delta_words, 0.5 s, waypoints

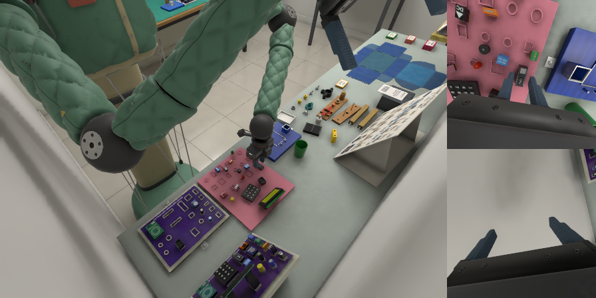R 191 157 306, 28 57 -77, -33 81 48, 110. L 97 828 626, 0 100 1, 72 0 70, 30. Camera 1649, -5 76 65, 100 6 0

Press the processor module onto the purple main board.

R right 0 L down 11 tipaway 0
